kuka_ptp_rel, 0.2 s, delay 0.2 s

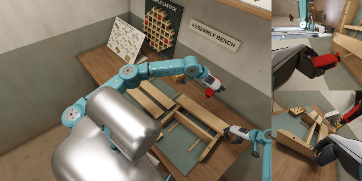R joints 77 58 -63 74 109 -76 -59, 537 -348 141, 0 0 -100, 35 94 0, 17, tips 15 31 124, 24 63 126, 6 62 125. L joints 109 -6 -84 48 96 -46 -61, 646 -146 338, 71 -10 -69, 16 99 2, 36, tips 16 -21 124, 23 -72 126, 7 -71 125. Torso joints 315. Base. Camera -44 -172 959, 50 40 -77, 63 -78 0

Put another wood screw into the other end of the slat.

R: PTP_REL {A1 0.03, A2 0.04, A3 -0.02, A4 0.21, A5 -0.06, A6 0.04, A7 0.18}
R: GRIP(17.0)
L: PTP_REL {A1 0.02, A2 0.24, A3 -0.04, A4 0.37, A5 -0.05, A6 0.05, A7 0.18}
L: GRIP(20.4)
SET_base({forward 0.0, left 0.0, turn_left -4.09})
